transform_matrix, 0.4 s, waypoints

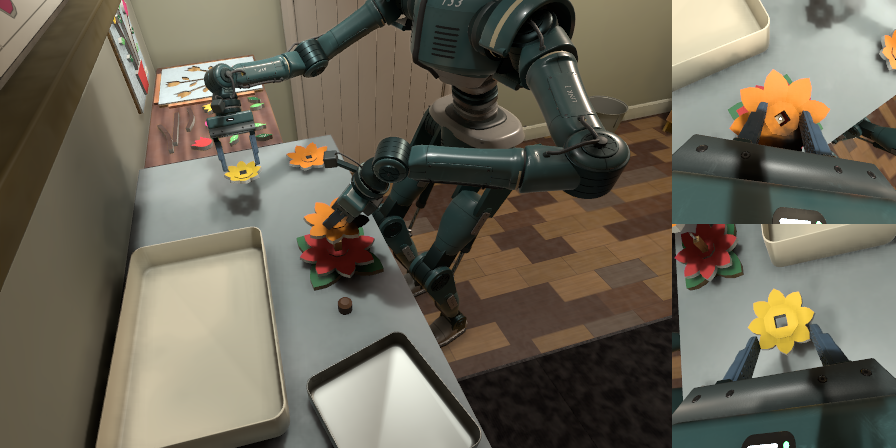R 606 -79 117, 8 57 -82, 99 -15 -1, 70. L 485 223 128, 34 -46 -82, -80 -60 1, 46. Base. Camera 736 822 702, -28 -68 -68, -90 43 -5
right matrix: 0.127 0.989 0.080 0.606 0.806 -0.150 0.573 -0.079 0.578 -0.008 -0.816 0.117; gripper: 0.070
left matrix: 0.500 -0.796 0.340 0.485 -0.648 -0.605 -0.463 0.223 0.574 0.011 -0.819 0.128; gripper: 0.046
base: 0.000 0.000 0.000

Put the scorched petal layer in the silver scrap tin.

right matrix: 0.128 0.989 0.079 0.607 0.807 -0.150 0.571 -0.079 0.576 -0.009 -0.817 0.116; gripper: 0.067
left matrix: 0.732 -0.452 0.511 0.523 -0.367 -0.892 -0.264 0.370 0.575 0.006 -0.818 0.127; gripper: 0.043
